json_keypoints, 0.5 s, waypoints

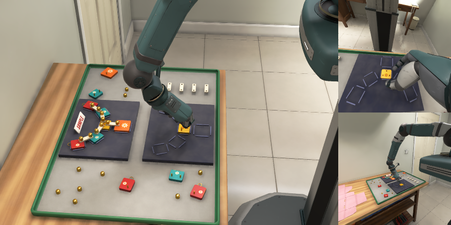R 464 83 80, 5 -48 -88, -89 39 -25, 23, tips 15 21 124, 15 73 125, 7 44 74. Base. Camera 392 1045 945, 8 -75 -66, -100 -10 -1
{"arm": {"points": [458.3, 140.3, 185.6, 482.8, 74.8, 85.7, 444.7, 91.4, 74.8], "thumb": [14.8, 20.5, 123.9], "index": [15.1, 73.3, 125.4], "middle": [6.5, 43.6, 73.8]}, "base": [0.0, 0.0, 0.000]}

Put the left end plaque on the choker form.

{"arm": {"points": [490.3, 208.3, 178.6, 499.2, 116.3, 99.1, 484.9, 147.4, 73.1], "thumb": [14.1, 20.5, 123.8], "index": [15.1, 73.2, 125.4], "middle": [6.5, 43.7, 73.8]}}
